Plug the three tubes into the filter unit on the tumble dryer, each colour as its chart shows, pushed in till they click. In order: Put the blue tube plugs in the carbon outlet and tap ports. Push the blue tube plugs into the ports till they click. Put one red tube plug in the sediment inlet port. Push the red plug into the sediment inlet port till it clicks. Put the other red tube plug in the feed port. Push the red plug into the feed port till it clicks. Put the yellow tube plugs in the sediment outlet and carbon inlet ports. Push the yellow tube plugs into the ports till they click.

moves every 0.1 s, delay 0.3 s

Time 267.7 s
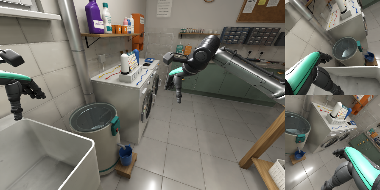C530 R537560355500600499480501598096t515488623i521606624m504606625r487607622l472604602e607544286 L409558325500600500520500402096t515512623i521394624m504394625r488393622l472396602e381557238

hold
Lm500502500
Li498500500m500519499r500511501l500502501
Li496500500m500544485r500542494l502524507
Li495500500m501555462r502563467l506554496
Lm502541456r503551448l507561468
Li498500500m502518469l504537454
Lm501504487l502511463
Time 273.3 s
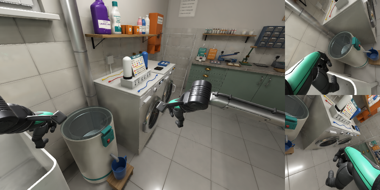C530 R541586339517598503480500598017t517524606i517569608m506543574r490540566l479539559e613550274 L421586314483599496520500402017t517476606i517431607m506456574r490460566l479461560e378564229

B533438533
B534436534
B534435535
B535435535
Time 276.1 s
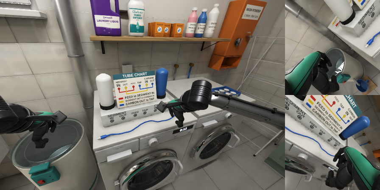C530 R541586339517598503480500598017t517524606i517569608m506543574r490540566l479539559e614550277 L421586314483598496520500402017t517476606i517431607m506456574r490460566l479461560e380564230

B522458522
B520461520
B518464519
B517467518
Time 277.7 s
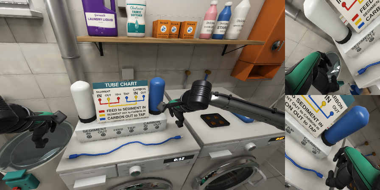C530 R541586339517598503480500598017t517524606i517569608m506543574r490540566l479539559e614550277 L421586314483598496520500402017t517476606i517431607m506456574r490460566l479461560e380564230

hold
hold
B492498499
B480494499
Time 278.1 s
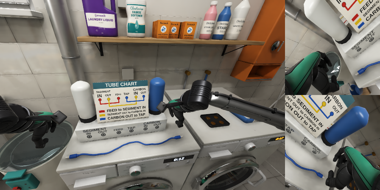C530 R541586339517598503480500598017t517524606i517569608m506543574r490540566l479539559e614550277 L421586314483598496520500402017t517476606i517431607m506456574r490460566l479461560e380564230

B471491498
B473492498
B485496499
hold
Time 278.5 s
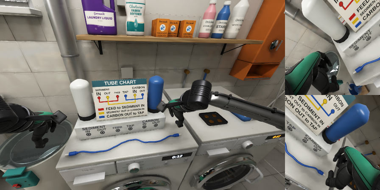C530 R541586339517598503480500598017t517524606i517569608m506543574r490540566l479539559e613550279 L421586314483599496520500402017t517476606i517430607m506456574r490460566l479461560e379564231

hold
hold
hold
hold
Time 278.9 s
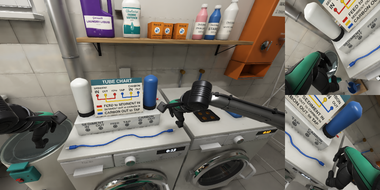C530 R541586339517598503480500598017t517524606i517569608m506543574r490540566l479539559e615550277 L421587314483599496520500402017t517476606i517430607m506456574r490460566l479461560e381564229

hold
hold
hold
hold
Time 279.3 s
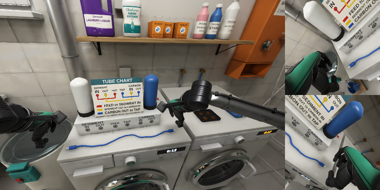C530 R541586339517598504480500598017t517524606i517569608m506543574r490540566l479539559e614550278 L421586314483598497520500402017t517476606i517431607m506456574r490460566l479461560e380564231

hold
R502505500500500502500 L503505501501500498500
R502513503499499504500 L506513504501500496500
R503523508498499507500 L510523507501499494500
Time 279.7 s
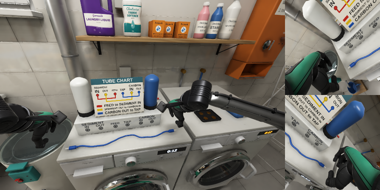C530 R541586339517599504480500598017t517524606i517569608m506543574r490540566l479539559e614550278 L421586314483599497520500402017t517476606i517430607m506456574r490460566l479461560e380564230

R504530512498499509500 L514530509502499492500
R504533514499499509500 L515533509502499491500
R503532516499499508500 L513532508502499492500
R501528514499499505500 L508529507502500495500
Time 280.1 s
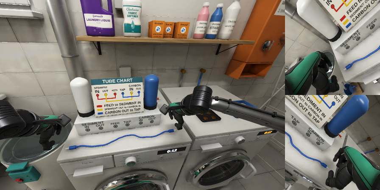C530 R542597343507600501479501598017t517524606i517569608m506543574r490540566l479539559e617551274 L426597317493600498521500402017t517476606i517430607m506456574r490460566l479461560e382568229

R499524511500499503500 L504524506501500497500
R499517506 L501516504
R499510503 L500510502
R500504501
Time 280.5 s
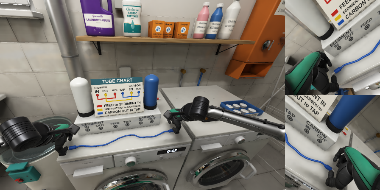C530 R542607347501600500478500597017t517524606i517569608m506543574r490540566l479539559e616554273 L429607320500600500521500402017t517476606i517430607m506456574r490460566l479461560e383573228

R500501500 L500501500
hold
hold
R501501500 L501501501
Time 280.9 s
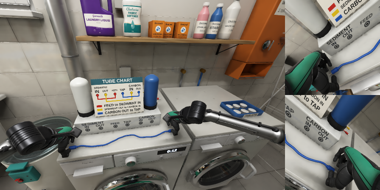C530 R542610348500600500477500597017t517524606i517569608m506543574r490540566l479539559e616555274 L429610321500600500521500402017t517476606i517430607m506456574r490460566l479461560e384574228

R501503500 L502503502
R502506500 L502505503
R502510500 L502508504
R503512500 L502510503
R501512500 L501510501
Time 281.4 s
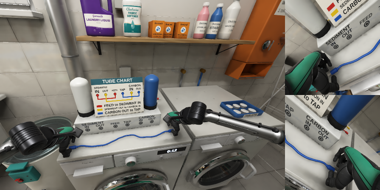C530 R542612349500600500477500597017t517524606i517569608m506543574r490540566l479539559e616556274 L430612322500600500521500402017t517476606i517430607m506456574r490460566l479461560e385575229

R500509500 L500507500
R500505500 L500504500
R500502499 L500502500
R500502499 L500502500
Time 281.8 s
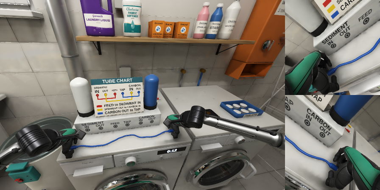C530 R543616349500600500477500597017t517524606i517569607m506543574r490540566l479539559e616557273 L430615323500600500521500402017t517476606i517430607m506456574r490460566l479461560e385576229

Rt501505501i501496501 Lt501495500i501505500
hold
Ri501495500
Ri500495500 Li500504500
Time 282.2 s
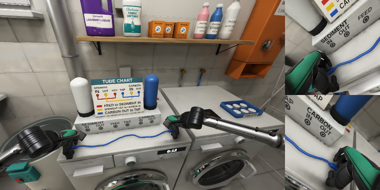C530 R543616349500600501478499597017t517525606i517569607m506543574r490540566l479539559e616557273 L430616323500600500521500402016t517475606i517431607m506456574r490460566l479461560e386577229

R500501500t500502500i500495500 Lt500499500i500504500
Rt500502500i500495500 Lt500498500i500504501
Rt500503500i500495500 Lt500497500i500504501
Rt500504500i500495500 L500501500t500496500i500504500
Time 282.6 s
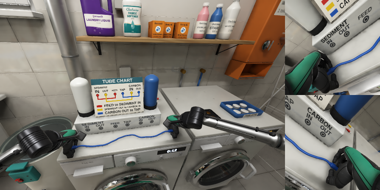C530 R543616349500600500477500597009t517529606i518562608m506543574r490540566l479539559e616557274 L430616323500600500521500402009t518471606i518437607m506456574r490460566l479461560e386577229

Rt500504500i500496500 Lt500496500i501505500
Rt500500499i500499499 Lt500501500i500501500
Rt501503498i501496498m500500498r500500498l500500498 Lt500498498i500503498m500500499r500500499l500500499
Rt501506496i501494496m500500497r500500497l501500497 Lt501495497i501505497m500500497r500500497l501500497
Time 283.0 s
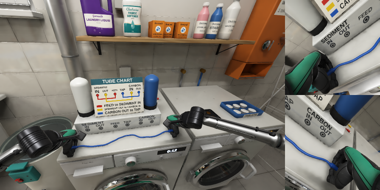C530 R543616349500600501477499597004t517532607i518558608m506543574r490540566l479539559e616557273 L430616323500600500521500402004t517468607i518441608m506456574r490460566l479461560e386577229

Rm500500497 Lt501493496i501506497
R500501499t500507497i501492497m500500497r500500497l501501497 Lt501494497m500500497r500500497
Rm500500497r500500497 Lt500493497i501507497m500500497r500500497l501500498
Rm500500497l501501498 Li501507498m500500497l500500498
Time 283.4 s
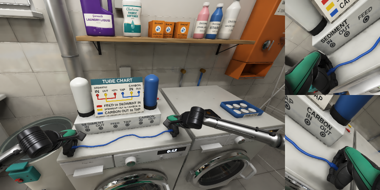C530 R543616349500600501478499597002t518533605i518558607m506543571r490540563l479539557e616557273 L430616323500600500521500402003t518467605i518442607m506456572r490460563l479461557e386577229

Rm500500497r500500497l500500498 Lm500500497r500500497l500500498
Lt501494497m500500497r500500497l500500498
Rt501506497m500500497r500501497l500500498
R500500500t501505498i502493497m500500497l500501498 L500499500m500500497r499499497l500499498
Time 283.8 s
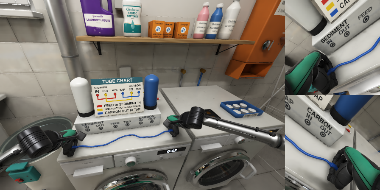C530 R543616349500600501478499597002t517534606i518558607m507544568r490540560l479540554e616557273 L430616323500600500521500402002t517466606i518442607m506456568r491460561l479461555e386577229

R500497500t500504498i501494497m500500497r500501498 L500496500t500495498i501506498m500500497l500499498
R500491498500501499500t500504498m500501498r500501498 L500491499500500502500t500496498
R501483495500501497500i500494498l500501499 L499483497500500504500i501505497m500499498r500499499l500499499
R501477491501501493500t500503498m500501499r499501499 L498478494499501507500r500498499
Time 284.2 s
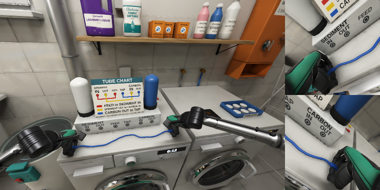C530 R543616348500600500478500597002t518533606i519558607m507544564r490541557l478541552e616557273 L430615322500600500521500402002t518466606i518441608m506456564r490459557l479460552e385576229

R500473487502501489500r499502499 L496475491497501511500t500497498l500499499
R499474485503501485500 L496475489497501514500i501505498
R499476486503501483500 L496477489496500516500
R499478488503501482500 L496479491496500517500
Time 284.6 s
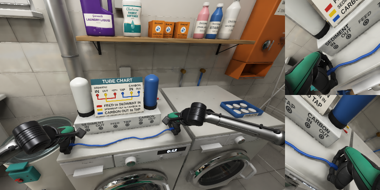C530 R543606344512599502479500598003t518533606i518558608m507545563r490543556l478542551e616555274 L429606320487599498520500402003t518466606i518441607m506455563r490458556l478459551e385574231

R498480491503500482500i501495497 L497480492496500518500
R498482493504500482500 L497482493496500518500
R497483493504500482500 L497483494496500518500
R497485494503500481500 L497485494496500518500
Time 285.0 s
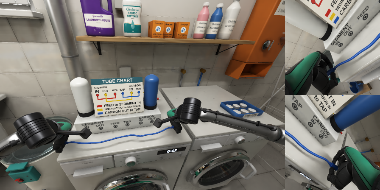C530 R543597340536593507480500598003t518533606i518558608m507545563r490543556l478542551e611555280 L426597315463593493520501402003t518466606i518441608m506455563r490458556l478458551e387573238

R497487496503500481500 L498487495496500518500e502481520
R497489497504500483500 L499489497496500517500e496457523
R497491497504500484500e482493516 L498491498496500516500e495440523
R497492497503500486500e485484515 L497492497497500513500e498443518
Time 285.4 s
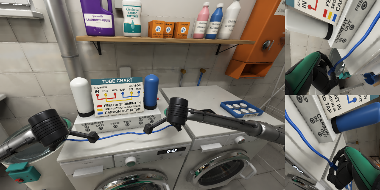C530 R543590338559580512480501598003t518533606i518558608m507545563r490543556l478542551e603557288 L425590313441580489520501402003t518466606i518441608m506455563r490458556l478458551e389569246

R498494498502500490500e489477512 L497494497498499509500e501459512
R500497498501500494500e494478508 L498497498498499505500e502476507
R501498499
hold
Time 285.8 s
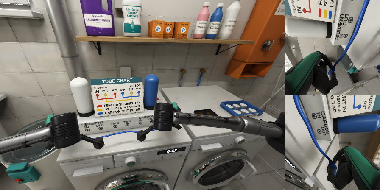C530 R543587337572568515480500598003t518533606i518558608m507545563r490543556l478542551e597551294 L423587312428568486520501402003t518466606i518441608m506455563r490458556l478458551e388547254

L500499500
hold
hold
hold
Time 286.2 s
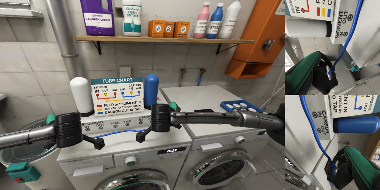C530 R543586337573567515480500598003t518533606i518558608m507545563r490543556l478542551e596548295 L423587312427567485520500402003t518466606i518441608m506455563r490458556l478458551e388544255

hold
R500500500500498500500i501493497 L503500501500503500500i501506497
R499500501499494500500t500506497i502491495 L507500502500506500500t500494498i501509496
R499501501499489501500 L513500504500510499500i502509495
R499501502500486501500 L518501506500514499500t501493497i502509495r500499500
R499501502500483502500 L522501507500517498500t501492497
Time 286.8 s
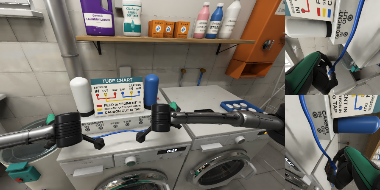C530 R543586337572567517476501597003t518533606i518558608m507545563r490543556l478542551e597547294 L424587312427567488516500401003t518466606i518442608m506455563r490458556l478458551e389544255

R498501502499482502500 L524501507500519498500
R497501502499481502500 L525501507500519498500
R497501502499481502500 L525502507500519498500e499497499
R496502502499481502500 L525502508500519498500e499496499
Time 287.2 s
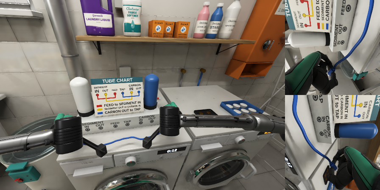C530 R542587338566569530458501591003t518533606i519558607m507545563r490543556l478542551e605547288 L432587316427568502497499400003t518466606i519442607m506455563r490457556l478458551e389544255

R495502502499481502500 L526502509500519498500
R493503501499481502500 L527503510499519497500
R491503502499481502500 L528504510499519497500
R490503502498481501500 L529503510499519498500
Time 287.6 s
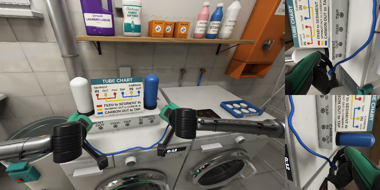C530 R539588340552571547432501573003t518533606i519558607m507545563r490543556l478542551e613546280 L444588320433570524466499406003t518466606i519442607m506455563r490457556l478458551e389544255

R490504502498481501500 L529503510499519498500
R490504502498481501500 L529504510499519498500e503499504
R489504502498481501500 L529505510500519498500e505499505
R489504502499481502500 L529504511500519498500
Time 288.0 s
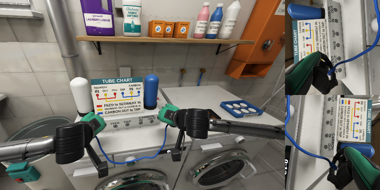C530 R535590341539572557416502555003t517533606i519558607m507545563r490543556l478542551e617545274 L455590325442572538445499417003t518466606i519442607m506455563r490457556l478458551e390545257

R489505503499481502500 L527504511499519498500
R489506503498481501500 L525505512499519498500
R489505505499482500500 L524506512499519499500
R488506505499482500500 L523507512499519499500
